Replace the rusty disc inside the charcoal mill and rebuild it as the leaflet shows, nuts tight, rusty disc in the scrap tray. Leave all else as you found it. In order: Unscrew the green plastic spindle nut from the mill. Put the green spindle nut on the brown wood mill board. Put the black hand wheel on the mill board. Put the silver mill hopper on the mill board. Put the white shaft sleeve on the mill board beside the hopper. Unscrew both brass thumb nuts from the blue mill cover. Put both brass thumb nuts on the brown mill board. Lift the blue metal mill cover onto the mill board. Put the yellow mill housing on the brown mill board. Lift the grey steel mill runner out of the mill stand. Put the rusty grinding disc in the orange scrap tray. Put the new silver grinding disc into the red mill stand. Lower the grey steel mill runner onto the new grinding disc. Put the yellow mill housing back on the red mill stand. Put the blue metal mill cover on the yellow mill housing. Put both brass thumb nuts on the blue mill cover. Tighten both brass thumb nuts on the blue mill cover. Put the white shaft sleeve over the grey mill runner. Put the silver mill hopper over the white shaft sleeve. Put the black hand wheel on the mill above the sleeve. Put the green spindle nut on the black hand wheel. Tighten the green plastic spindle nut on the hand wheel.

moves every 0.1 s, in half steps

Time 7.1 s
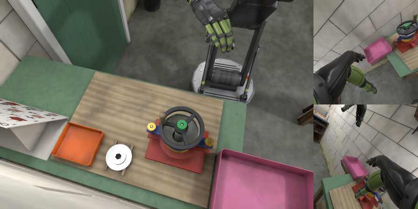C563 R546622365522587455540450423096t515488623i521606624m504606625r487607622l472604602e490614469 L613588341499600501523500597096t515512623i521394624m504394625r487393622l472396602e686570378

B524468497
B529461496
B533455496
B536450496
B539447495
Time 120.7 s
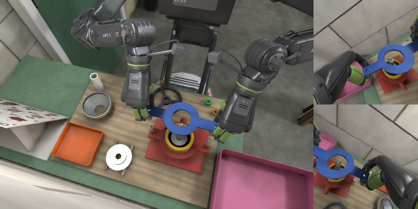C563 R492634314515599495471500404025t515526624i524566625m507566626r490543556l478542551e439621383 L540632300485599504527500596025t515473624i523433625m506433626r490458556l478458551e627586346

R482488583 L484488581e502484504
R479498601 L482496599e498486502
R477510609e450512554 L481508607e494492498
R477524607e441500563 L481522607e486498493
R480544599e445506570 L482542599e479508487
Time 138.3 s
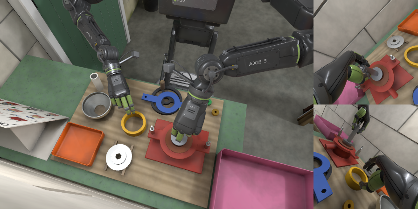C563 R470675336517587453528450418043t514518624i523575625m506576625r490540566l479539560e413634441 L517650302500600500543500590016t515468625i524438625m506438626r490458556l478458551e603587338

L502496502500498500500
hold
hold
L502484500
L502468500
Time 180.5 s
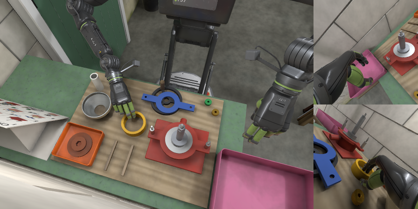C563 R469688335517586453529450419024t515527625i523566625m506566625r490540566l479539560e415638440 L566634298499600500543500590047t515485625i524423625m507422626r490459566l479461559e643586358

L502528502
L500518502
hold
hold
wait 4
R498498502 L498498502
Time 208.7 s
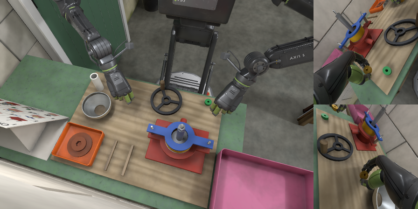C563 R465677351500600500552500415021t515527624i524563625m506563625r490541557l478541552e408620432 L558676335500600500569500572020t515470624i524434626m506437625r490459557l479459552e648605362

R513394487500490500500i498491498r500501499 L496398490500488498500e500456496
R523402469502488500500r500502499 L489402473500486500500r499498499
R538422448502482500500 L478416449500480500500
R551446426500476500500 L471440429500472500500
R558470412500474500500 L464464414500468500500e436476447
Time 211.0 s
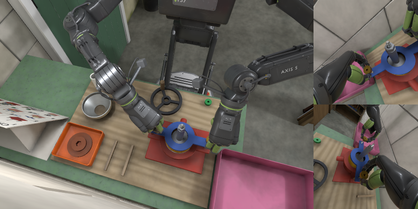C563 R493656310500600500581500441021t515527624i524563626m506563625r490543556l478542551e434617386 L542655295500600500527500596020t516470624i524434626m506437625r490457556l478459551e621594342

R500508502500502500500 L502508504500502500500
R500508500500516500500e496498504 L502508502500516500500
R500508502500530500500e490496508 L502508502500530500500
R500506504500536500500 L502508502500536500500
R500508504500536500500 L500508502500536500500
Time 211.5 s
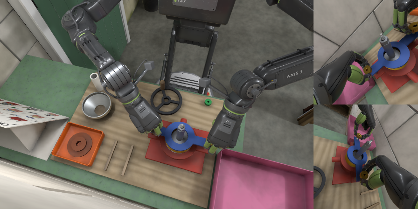C563 R493659310500600501566500425021t515527624i524563626m506563625r490543556l478542551e432617388 L542658295501600500547500588020t516470624i524434626m506437625r490457556l478459551e624596344

R500508502500536500500 L500506504500538500500
R500508502500538500500 L500508504500538500500
R500506502500538500500 L500508502500536500500t501486496i499509497
R500506504500536500500e502500498 L500506502500536500500e502500502
R500502504500528500500 L500502502500528500500
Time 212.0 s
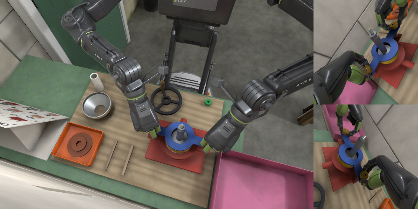C563 R492661309500600500538500407021t515527624i524563626m506563625r490543556l478542551e431618388 L542660294501600500573500568020t516470624i524434625m506437625r490457556l478459551e626597345

R500498504500518500500 L500500504500518500500
hold
R502500504
L502502504
R500500504
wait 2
L500498502500500500500
hold
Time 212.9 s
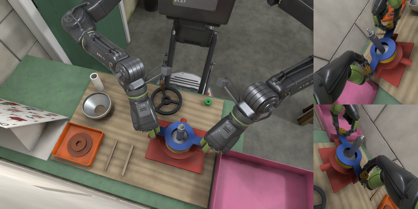C563 R492661310500600500533500406021t514528624i524563626m506564625r490543556l478542551e431618388 L542660294500600500577500564020t516470624i524434625m506437625r490457556l478459551e627597345

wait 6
Rt502511498i499493498m500496499 Lt501490497i499506498m500505498
Rt501503500i500498500m500499500 Lt500497500i500502500m500501500
Rt500499500i500501500m500501500 Lt500501500i500499500m500499500
Rt500497500i500504500m500503500 Lt500503500i500497500m500497500
Rt500495500i499506500m500505500 Lt500505500i500495500m500493500
Rt501490500i499513499m500511500r500499502l500500503 Lt499511500i499489500m500487500r500501502l501502503
Rt501493500i500510500r500498506l500499504 Lt499508500i499493500m500490500r500502506l500502505
Rt501496500i500505500m500505500r500498504l501498506 Li499497500m500495500r500502504l500501504
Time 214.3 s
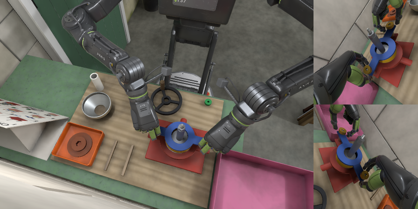C563 R493662310500600501533501406042t515518625i523575626m506575625r490542558l478541553e431618388 L542660294500600500577500564041t515480625i524424625m507425626r490458558l479460553e627597345

Rr500499506l500499503 Li500501500r500501506l500501506
Rt500501500r500499505 Lm500501500r500501505
R506498508l500500502 L506496500r500501505
R524498535 L536496492r500500502
R532498553r500500501 L556498490r500500501
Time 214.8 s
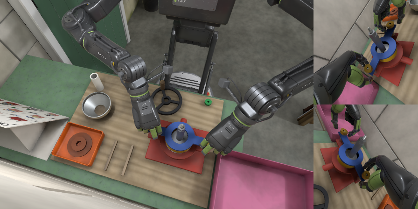C563 R495662312500600500533500406042t515519625i523576626m506575625r490540565l478540558e431619389 L545660293500600500577500564042t515482625i524425625m507425625r490460566l478461559e629597346

R499496524 L519498513
R457496486i500500499l501499501 L468498539
R425498477500502500500 L445498562
R423500483m499495499 L445498566i502507500e480492489
R471498467i499496500 L449498520i501509499
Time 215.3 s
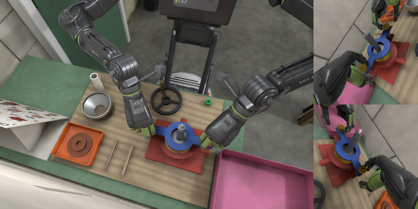C563 R486662311500600501533501405043t515519625i524578625m506575626r490540566l479539559e427618393 L541660301500600500576500564045t515482625i524424626m506419626r490460566l478461559e629597346

R528494451m500499500 L457498466i500502500m500507499
R553496470i500499500m500501500 L490500448i500499500
R548500500m500501500e519496483 L524502457m500501500
R545498514 L532498463m500499500
R545496522 L533496467m500499500
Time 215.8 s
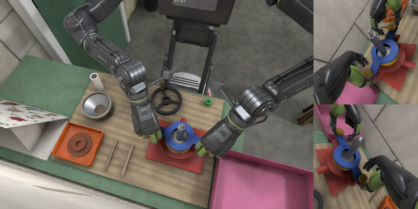C563 R495662307500600501532501405046t511515625i523575625m506575625r490540566l479539559e434618386 L540660291500600500577500564045t518486625i524425625m506425626r490460566l478461559e623597343

R530498549t505505499 L550496494t496495499
R501500566 L561498525
R468498535t501500500 L518496543t500499500
R444496492t499499500 L466496553
R425500477 L447498562t501501500e482492489
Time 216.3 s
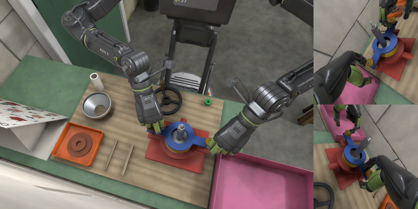C563 R494661314500600500533500406044t516519624i523575625m508579626r490540566l479539559e429619390 L547660295500600499576501565045t515481624i522418626m506425626r490460566l478461559e631598347

R423500481m499495499 L447500564i502507499e480490489
R471498467 L449500518i501508499m501505499
R528496453m500499500 L457498466i500502500m501508498
R551494470 L490496450m500502499
R548500502 L524502459i500499500
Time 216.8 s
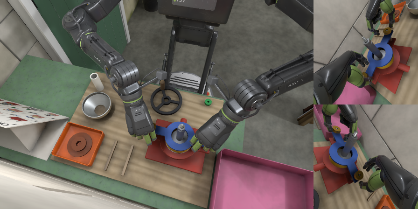C563 R490661306500600501533500405042t515519624i523575625m507575625r490540566l479539559e433618387 L536660295501600500577500564041t515482624i524426625m506426625r490460566l478461559e622597343

R547500514e515496487 L532500463
R547498522e515496487 L533496467t496497500m500499501
R528498547t505505500 L550496494t496495500
R501500566t502503500 L561500523
R468498535t500501500 L518498543t500499500
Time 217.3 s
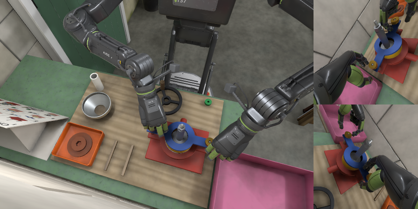C563 R498662315500600500532500405041t516519624i523575625m507575625r490540566l479539559e431619388 L549660291500600500577500564041t515481624i524425625m506425626r490460566l478461559e630598347

R444496492 L468496553t500501500
R425498479 L447498562
R423500481m498496499 L445500566e480490489
R471498467m499497499 L449500520i500508500
R526494451 L457498466i500502500m501508498
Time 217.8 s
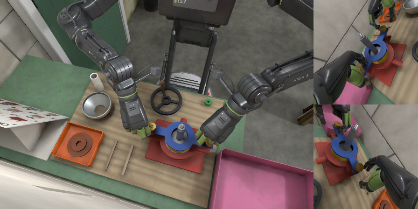C563 R485662310500600500532500405041t515519624i524575625m506575625r490540566l479539559e428618391 L538660301501600499577500564043t514482624i524425625m506423626r490460566l478461559e627597345

R551494470 L490498448m500502499
R550502502m500501500e521500483 L524500457i500499500
R547500514e515498489 L532498463m500499500
R545498522t504502500 L531496467
R528498549 L550498494t497495499
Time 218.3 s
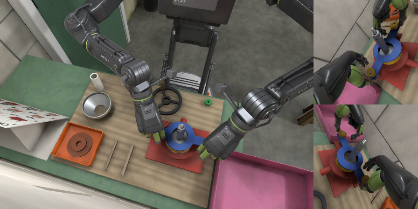C563 R497662308500600500533500405044t514517624i523575625m506575625r490540566l479539559e435618385 L542660289500600500577500564043t515483625i524425625m506425625r490460566l478461559e624598344

R501500566 L561500523
R468498535 L520496543t500499500
R444496492 L468496553
R425498477m500498500 L447498562
R425498479 L445500566
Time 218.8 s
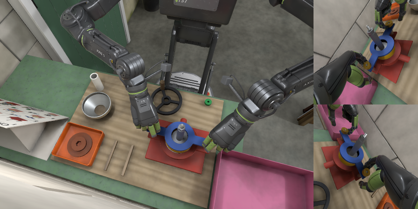C563 R490662312500600500533500406045t515519624i524578625m507578625r490540566l479539559e428618392 L544660298500600499576501565047t514481624i523419626m506420626r490460566l478461559e630598347

R471498467m500496500 L449500520i501508499e463494480
R526496453m500499500e544494454 L457498466i500502500m500508499
R551498470 L490498448m500502500
R548498500m500501500 L524500457i500499500
R547500514 L532500463m500499500
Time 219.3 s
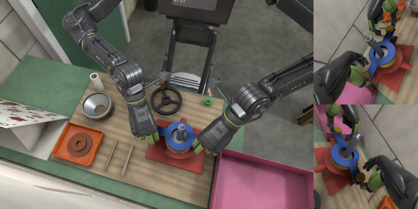C563 R492662306500600501532501405043t512517624i523575625m506575625r490540566l479539559e433617386 L538661294500600501577499564043t518484625i524426625m506426625r490460566l478461559e623597343

R547496522 L531496467
R530498549 L550496492
R501500566 L563498523
R466498535 L520496543
R444496492 L466496553
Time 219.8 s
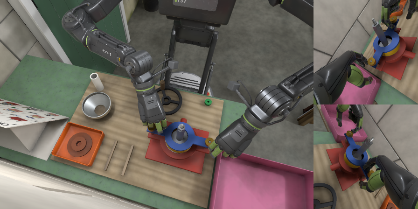C563 R496662316500600500533500405042t515519624i523575625m507576626r490540566l479539559e430619390 L549660293500600499577500564042t515482624i523425625m506425625r490460566l478461559e631598348

R425498479 L445498562
R425500481m498495499e479488517 L445500566i502507500
R472498465 L449500520i500508500
R526494451m500499500 L457498466i500502500m501507499
R551496472 L492498448m500502500e465498482
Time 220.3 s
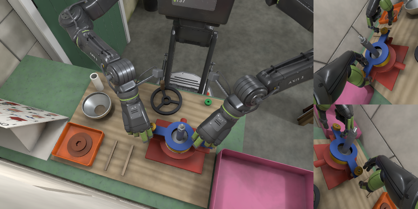C563 R487662307500600500533500405041t515519624i523575625m506575625r490540566l479539559e431617388 L536660298501600499577500564041t515481624i524426625m506425625r490460566l478461559e624598343

R548500502 L524502457i500499500
R547500514 L532498463i500499500m500499500
R547500522 L533498467
R530498549 L550496492t496496499
R501500566 L561498523t499498500
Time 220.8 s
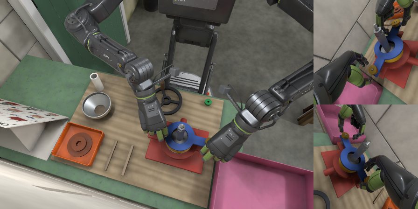C563 R499662311500600500533500405042t515518624i523575625m506575625r490540566l479539559e434618386 L545661289500600500577500564042t515482624i524425625m506424625r490460566l478461559e627598345

R468498535 L518496543
R442496491 L466496553t501500500
R425498479 L447498562e482494491
R423500481 L447500566i502507500e480490489
R471498467e513492483 L449500518i501508499m501505499e463498480
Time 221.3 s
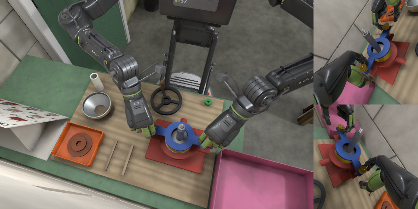C563 R486663311500600501533501405043t515519624i524578625m506575625r490540566l479539559e427618393 L541661301500600499577500564045t515481624i524424625m506419626r490460566l478461559e629597346

R528494451 L457496466i500502500m500508499
R551496470 L490500448i500499500m500502500
R548502502 L524502457
R547498514 L532500465
R541496514 L525496471t495498500m500499500
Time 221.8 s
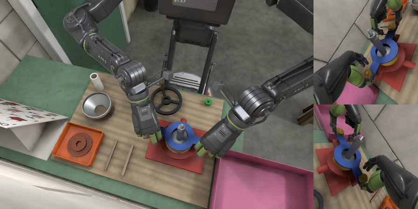C563 R495662307500600501532501405046t512515624i523575625m506575625r490540566l479539559e434617386 L540661291500600500577500564045t518485624i524425625m506426625r490460566l478461559e624598343

R503498514 L512496505t495495500
R467500519 L502498536t498497500
R467498517 L498496534t500499500
hold
Lt501501500
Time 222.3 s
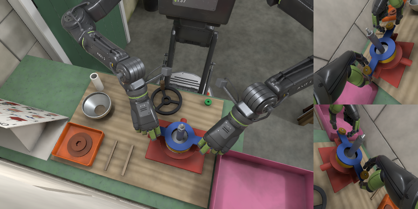C563 R492662310500600500532500405042t515519624i523575625m506575625r490540566l479539559e431618388 L541660295500600500577500564041t514481624i524425625m506425625r490460566l478461559e627598345

hold
hold
hold
hold
hold
R504498506 L506498502
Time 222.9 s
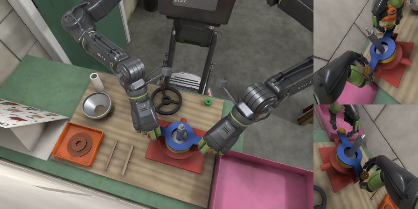C563 R493662310500600500532500405042t515519624i523575625m506575625r490540566l479539559e431618388 L542661295500600500577500564042t515482624i524425625m506425625r490460566l478461559e626598345

R523498531 L534498494
R534500554 L557498488e529496519
R503498526 L524498507
R460498488 L472498537i500502500
R429498477 L449498560
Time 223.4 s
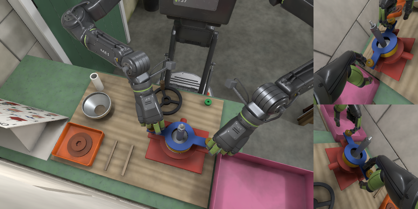C563 R495662314500600500533500406043t515519624i523575625m507578626r490540566l479539559e429618390 L547661295500600499576501565045t515482624i522419626m506425625r490460566l478461559e630597347

R421498482m499496499e477488519 L447498568i501507499
R465498468m499496499e509492488 L449500524i500508499
R520496451m500499500e544494454 L455498468i500502500m501508499
R552498466 L486498447i500499500m500502500
R548500498m500501500 L522502457
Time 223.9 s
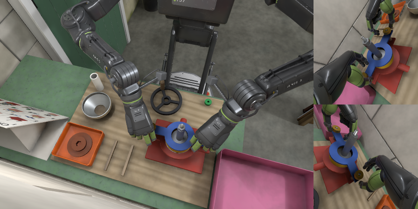C563 R490662306500600501533501405041t515519624i523575625m506574625r490540566l479539559e433617387 L536661295501600500577500564041t515482624i524426625m507426625r490460566l478461559e622598343

R547498516 L532500465i500499500
R547496520 L531496467
R532498545 L548496490t495495499
R503500566 L563498519
R470498539 L524496541t500499500e533492519
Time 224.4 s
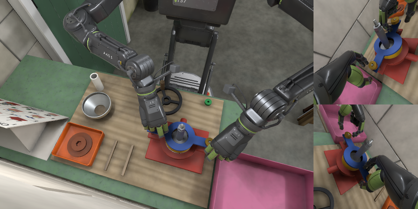C563 R498662314500600500533500405042t515519624i523575625m506575625r490540566l479539559e432618388 L548661291500600500577500564041t514481624i524425625m506425625r490460566l478461559e630599347

R446498496 L470496553e496488498
R427498479 L447498560
R421500480 L447500566
R467498467m499496500 L449500524i501509500
R522496451m500499500 L453500472i500503500m502506499
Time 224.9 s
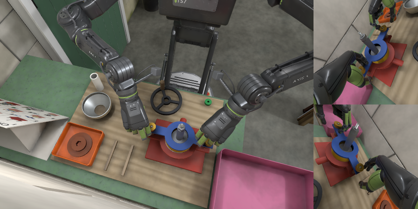C563 R485663310500600500532500405042t515519624i524576625m506575625r490540566l479539559e428617392 L539661301500600499577500564042t515481624i524425625m506424625r490460566l478461559e627597345

R549496468e542494458 L486498449i501500500
R548500500 L522500457i500499500
R547498514 L534500463i500499500
R545496516 L528496465t495497500m499500500
R509496514 L514496499t493494499
